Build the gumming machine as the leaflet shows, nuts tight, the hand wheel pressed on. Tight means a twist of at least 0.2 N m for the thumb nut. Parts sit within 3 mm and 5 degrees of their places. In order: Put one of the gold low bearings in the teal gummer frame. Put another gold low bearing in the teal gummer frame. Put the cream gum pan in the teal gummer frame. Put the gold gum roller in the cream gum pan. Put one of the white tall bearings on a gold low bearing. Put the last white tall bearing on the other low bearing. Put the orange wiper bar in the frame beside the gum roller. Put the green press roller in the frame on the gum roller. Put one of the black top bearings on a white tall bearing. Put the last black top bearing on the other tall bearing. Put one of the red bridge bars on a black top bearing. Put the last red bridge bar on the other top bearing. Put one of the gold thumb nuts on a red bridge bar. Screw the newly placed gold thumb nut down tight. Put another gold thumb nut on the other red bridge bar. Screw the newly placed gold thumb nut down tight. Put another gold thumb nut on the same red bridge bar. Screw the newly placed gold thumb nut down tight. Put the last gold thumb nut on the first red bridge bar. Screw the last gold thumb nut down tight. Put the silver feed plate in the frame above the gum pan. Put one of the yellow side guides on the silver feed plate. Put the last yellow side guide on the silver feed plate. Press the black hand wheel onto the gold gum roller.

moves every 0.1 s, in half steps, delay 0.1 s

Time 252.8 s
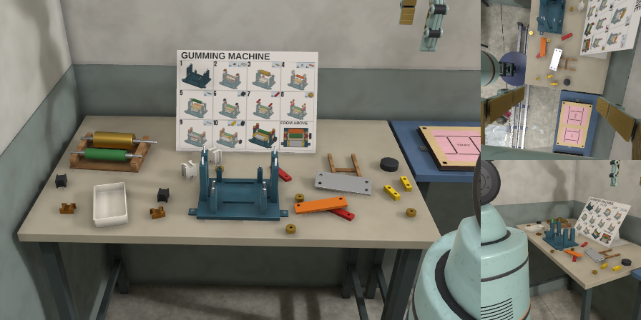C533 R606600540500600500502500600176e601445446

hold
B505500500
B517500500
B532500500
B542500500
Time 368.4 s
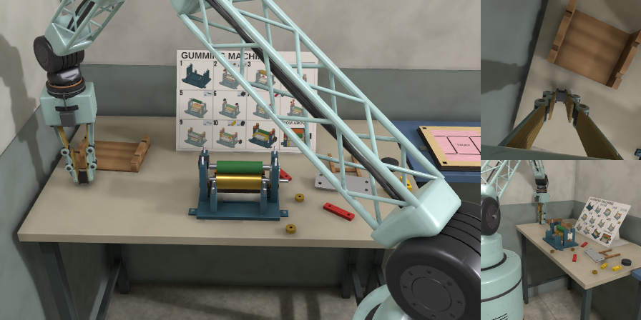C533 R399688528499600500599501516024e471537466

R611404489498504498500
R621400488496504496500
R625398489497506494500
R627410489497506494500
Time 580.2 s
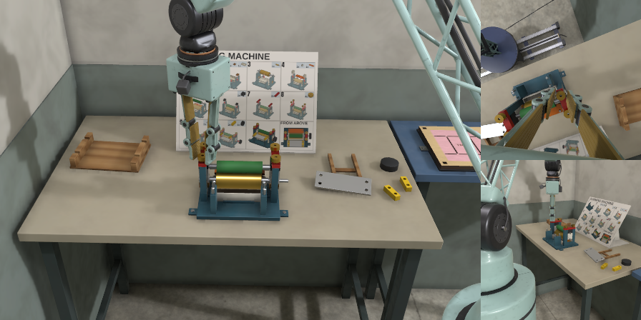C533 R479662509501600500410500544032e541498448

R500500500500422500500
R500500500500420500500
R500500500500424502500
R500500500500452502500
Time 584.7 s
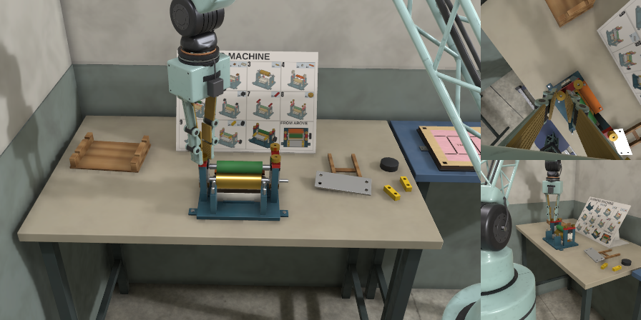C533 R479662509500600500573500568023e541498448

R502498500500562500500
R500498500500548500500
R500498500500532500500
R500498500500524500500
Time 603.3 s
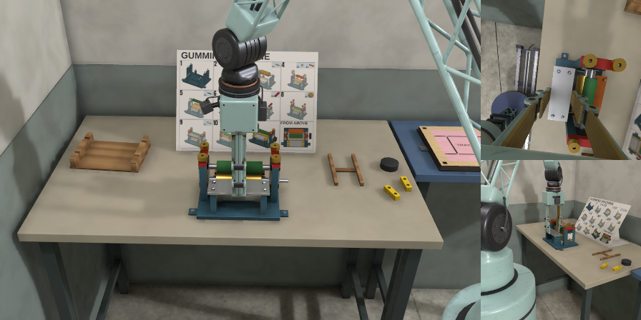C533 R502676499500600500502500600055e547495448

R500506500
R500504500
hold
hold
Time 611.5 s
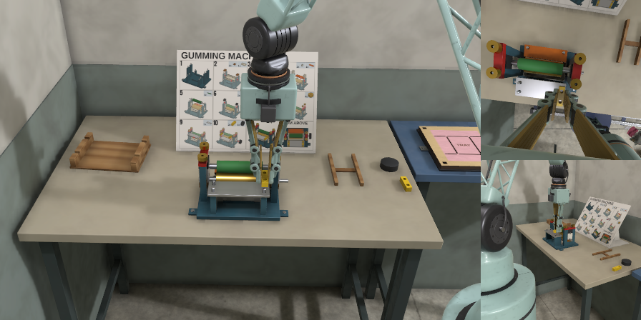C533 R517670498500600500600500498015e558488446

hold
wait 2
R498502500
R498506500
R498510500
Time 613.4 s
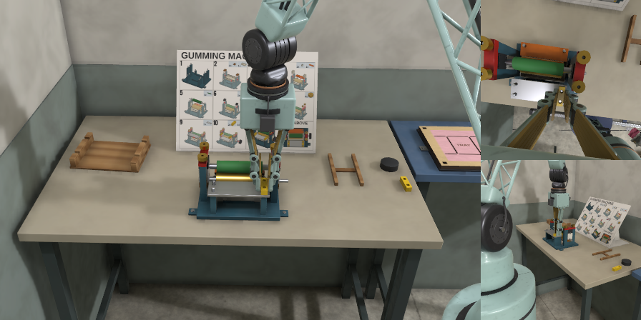C533 R517676499500600500600500498015e556491449

R500502500500500500509
hold
hold
hold
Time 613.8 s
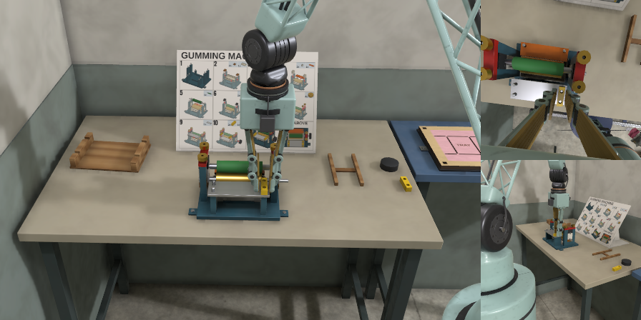C533 R517676499500600500600500498024e555491449

R500494500
R500480500
R500458500
R502438500
R506424501
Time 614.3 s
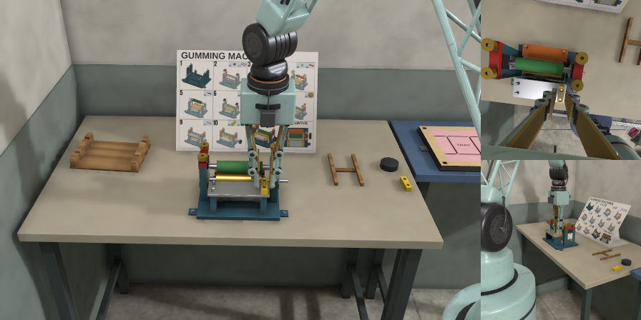C533 R517671499500600500600500498024e558489446

R518424506
R543442514
R570464524
R596484532498498500500
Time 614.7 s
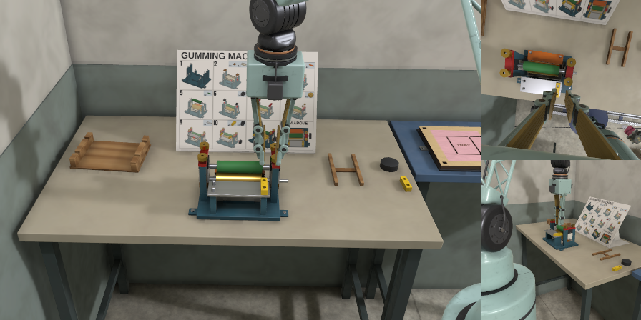C533 R522656500500600501600500498024e567481438

R611496536500496498503
R619500538
R623500537500498496500
R625500539500498496500
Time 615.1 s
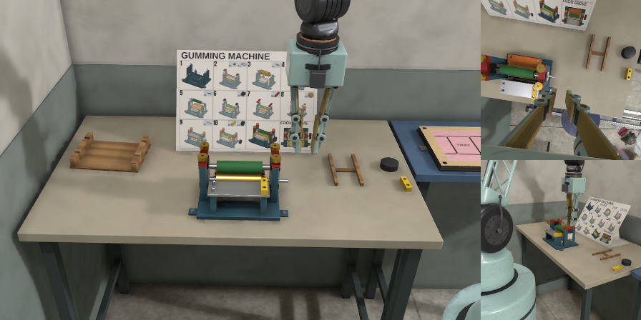C533 R545653507499600500600501500027e581479440

R623502539
R621502538501498494500
R623504539
R623512539502498494503
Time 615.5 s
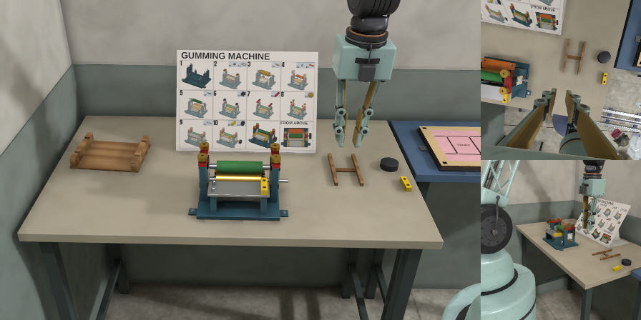C533 R572653516498600499600502502027e594478444

R623528539502498494500
R621554536501498494500
R615578536501498494500
R598594532502498494500
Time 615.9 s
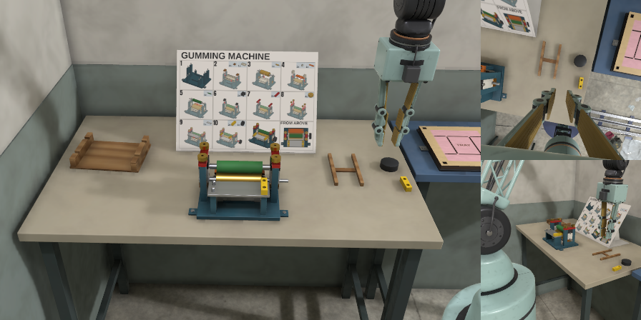C533 R598660524498600499600502504030e607481453

R572596522
R543586514
R520564506
R506538502
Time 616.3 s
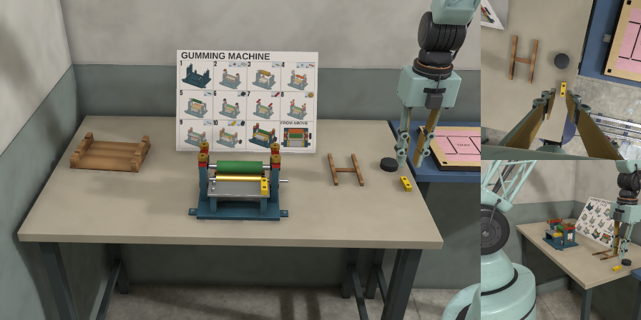C533 R615679529498600499600502504030e615492471

R502518500
R500508498
hold
hold
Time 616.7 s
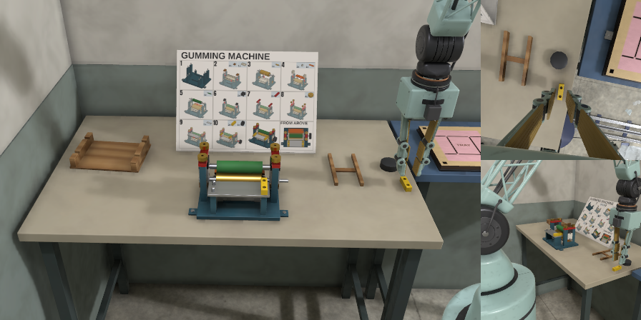C533 R616685529500600500600500505030e615495475

hold
R500504500
R500508500500498500500
R500522500
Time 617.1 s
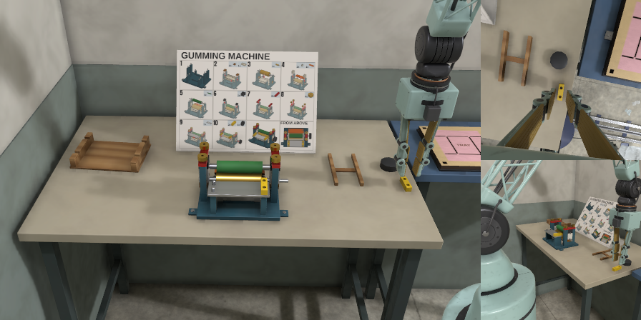C533 R616685529500600500600500504030e615495475

R500532500
R500538502
R500534500
R500526500
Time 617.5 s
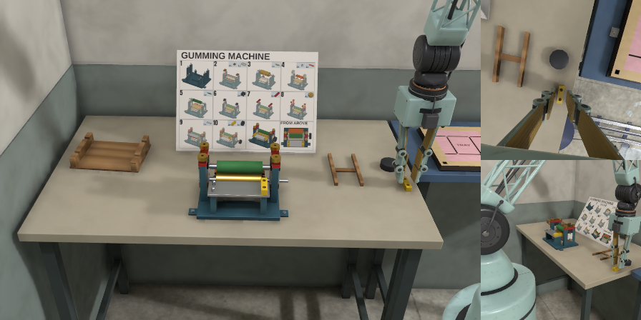C533 R616691529500600500600500505030e615500480

R500512500502500500478
R500504498
R500502500500500500500
R500500500
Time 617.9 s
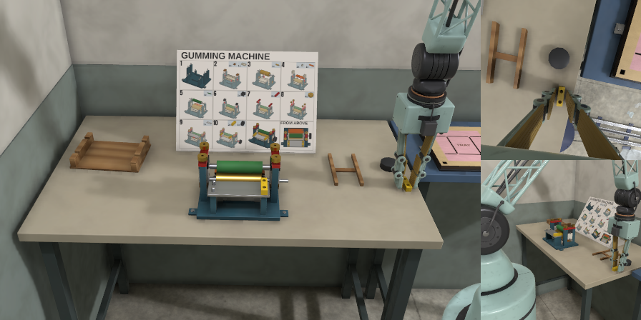C533 R616695529500600500600500505023e615502483

R500500500
hold
hold
R494494498
R484486497
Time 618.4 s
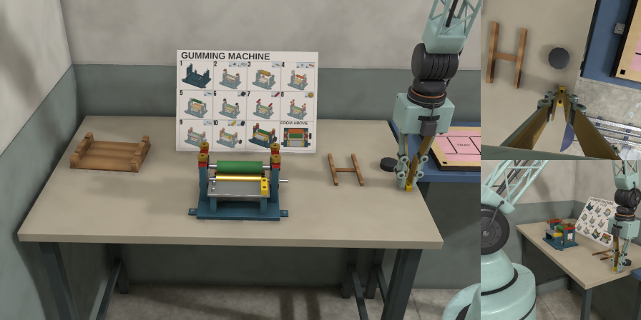C533 R616695529500600500600500505015e615502483

R459464490
R431442484
R402416476498502500500
R384404474
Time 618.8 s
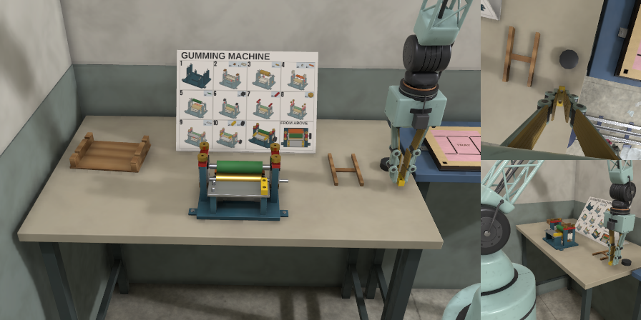C533 R607687527501600501600499505015e609496476

R376396471498502502500
R376398471
R376410469
R374426471496502506500
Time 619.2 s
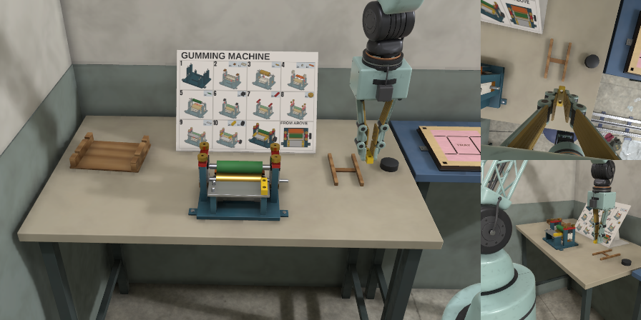C533 R581665521503600502600497503015e594483455

R374452471
R374474471498502506500
R374492471498502506500
R374498471
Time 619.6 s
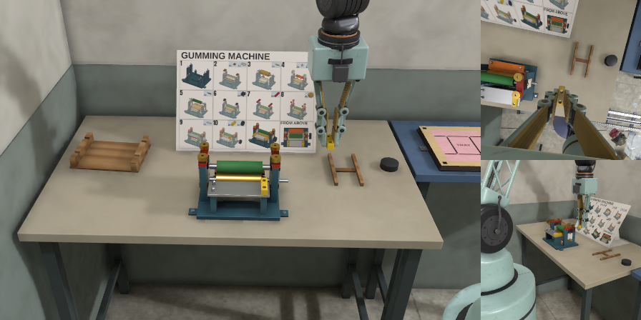C533 R553653515503600501600497502015e583480443

R374502471498502506500
R374502471
R374502471
R374502473499502506500
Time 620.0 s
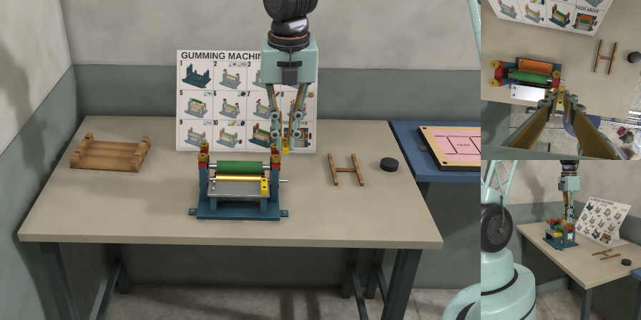C533 R525653508503600501600497500015e569482441

R376502471
R380508472498502506500
R398526477
R419546483
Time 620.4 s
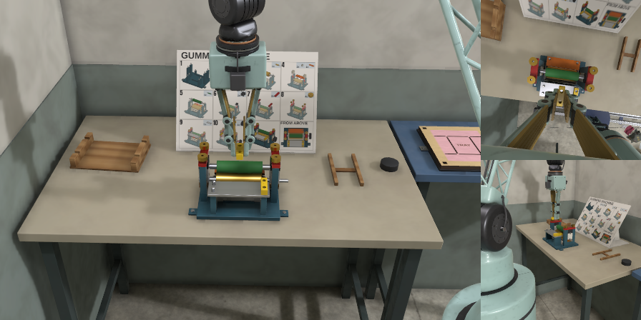C533 R498653502502600501600498499015e554487439

R449560490
R474562494
R492548499
R500532502
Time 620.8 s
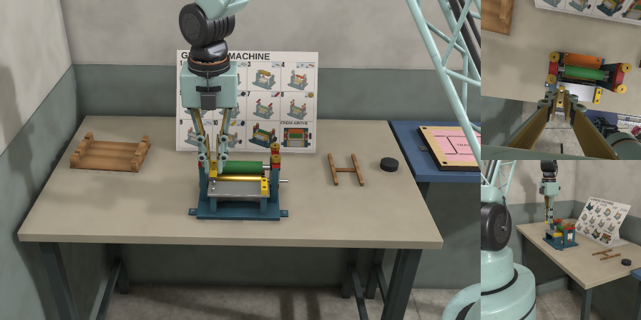C533 R486665499501600500600499499015e543494443

R502518500
R500510500
R500504500
hold
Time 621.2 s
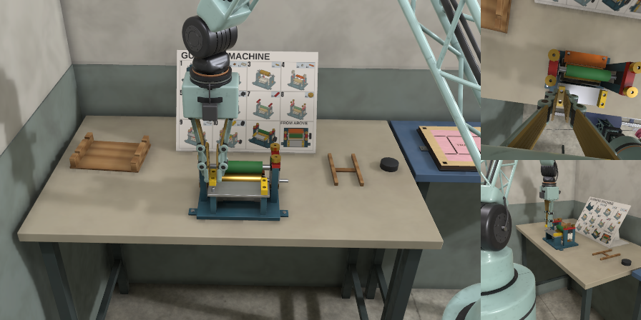C533 R486670499500600500600500499015e542496445

hold
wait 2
R500504502
R500508502
R500510500
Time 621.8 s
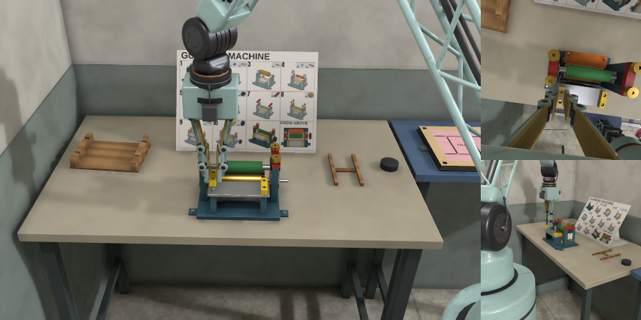C533 R486670499500600500600500499015e541496446

R500510500
R500510500
R500510500
R500510500
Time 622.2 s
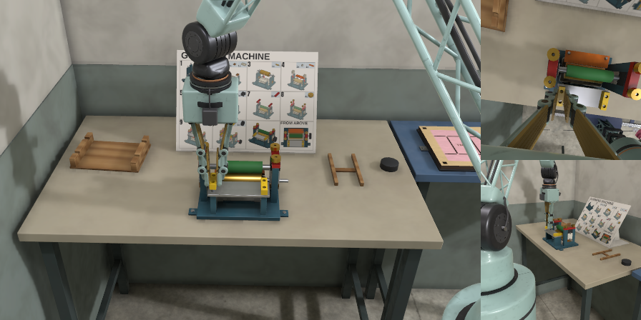C533 R486673499500600500600500499015e540497447

R500510500
R500510500
R500510500
R500510500
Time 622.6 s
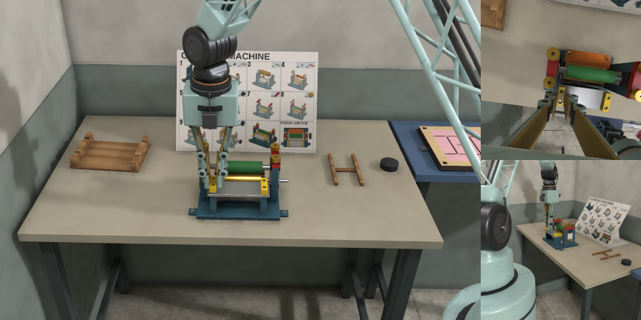C533 R486675499500600500600500499015e539498448

hold
R500502500502500500500
hold
hold
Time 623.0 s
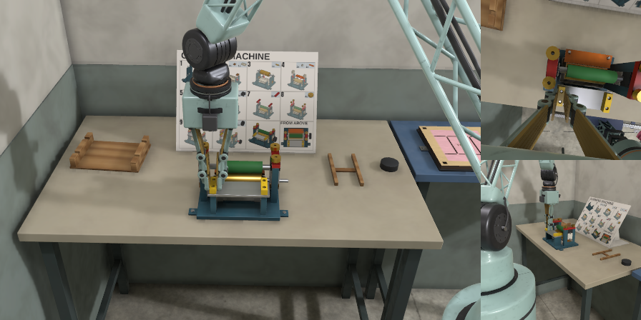C533 R486676499500600501600500499015e539499448

hold
R502502500500500500510
R500502500500500500509
R500502500
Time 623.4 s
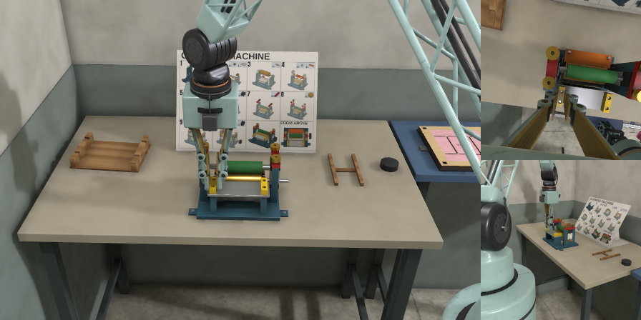C533 R486676499500600500600500499015e539499448

hold
hold
R500496500
R500488500
R500466500
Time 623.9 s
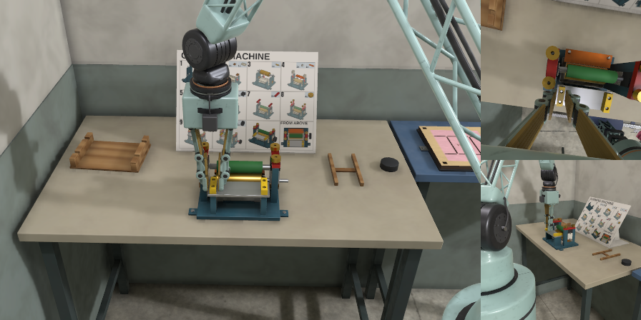C533 R486676499500600500600500499024e539499448

R500444500
R506426501500502498500
R512420505500504498503
R533434517502512500500
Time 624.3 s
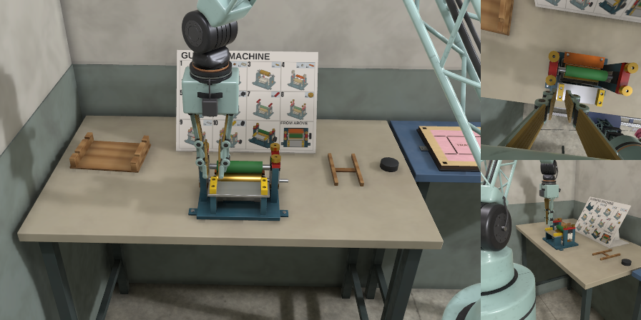C533 R486664499500600501600500498024e544493443

R558454527504520498508
R585478537506528499500
R604492547508536497504
R618500552510538495500
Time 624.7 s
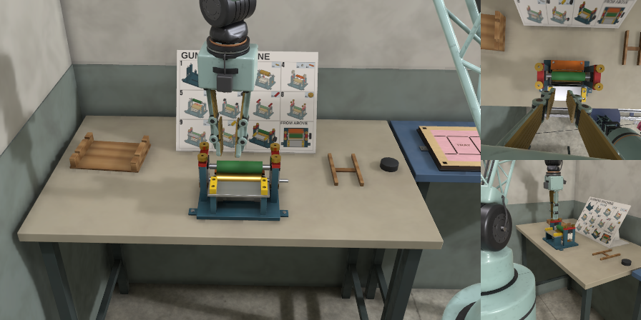C533 R498654505500600504599500484032e555486439

R618500552510540495504
R618500552511540493500
R620502552511540491505
R618500552511540489500
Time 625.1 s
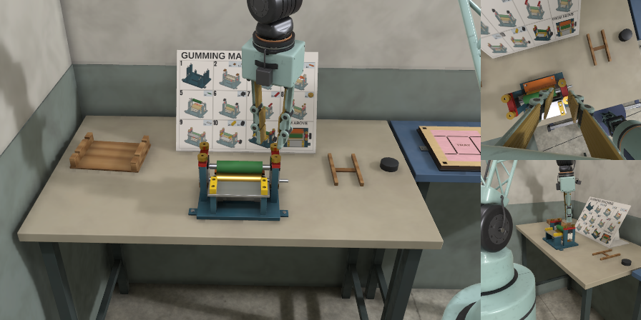C533 R524653516503599510589501455040e567483442

R620498550511540487504
R620500552509540487500
R620502552509540487504
R620502552509540487500
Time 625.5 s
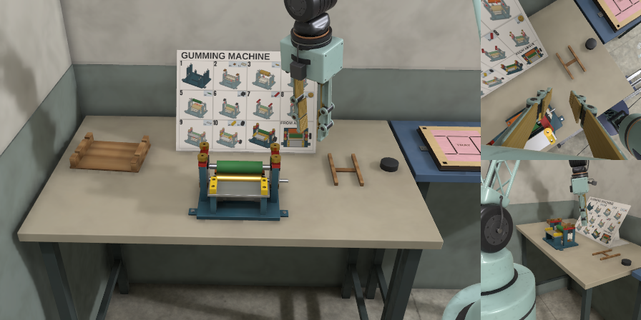C533 R550653527512598513572500431049e577482446

R618500552509540487505
R618504554507540485500
R620512554507540485504
R618536552507540485500
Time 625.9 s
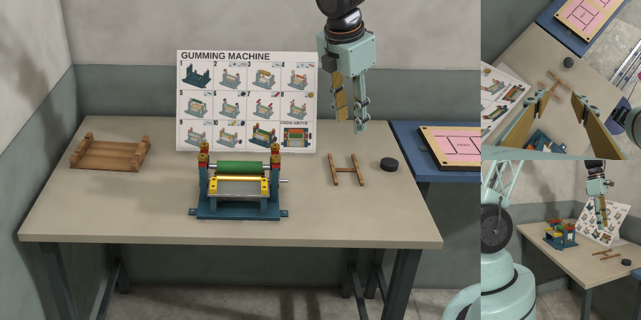C533 R577653539522597512548500412058e585485454

R616558550505540484500
R603582545503534484503
R583596537503526486500
R552590524505516490500
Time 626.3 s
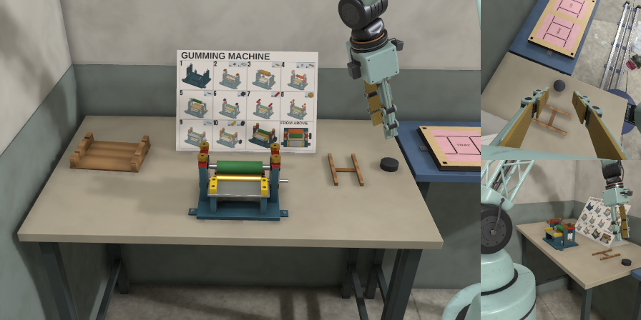C533 R602665549532594505520498402065e591495472

R527576514505508492500
R510548503
R502528502
R500510498
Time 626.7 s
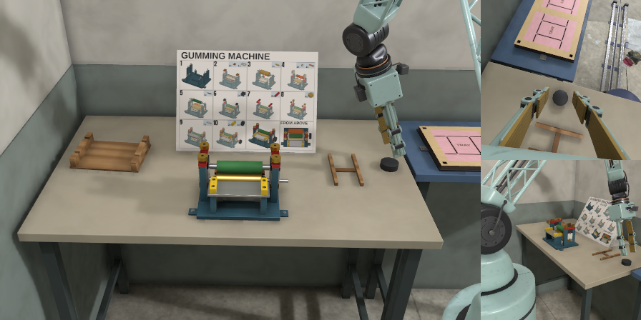C533 R609682553537593503511499401065e591505485

R498504500502500500500
hold
hold
hold
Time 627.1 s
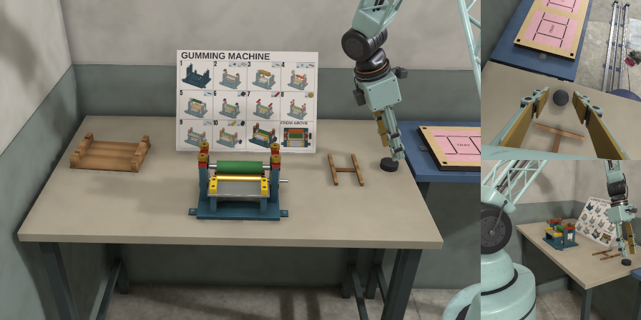C533 R609683553537593504511500401065e591506486

R500502500
R500510500
R500524498
R500536498
R500540498
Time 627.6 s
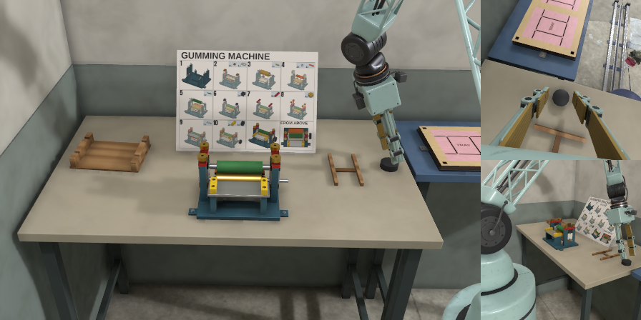C533 R609687553537593504511500401065e591508487

R500540498
R500528498
R500512498500500500476
R500504498
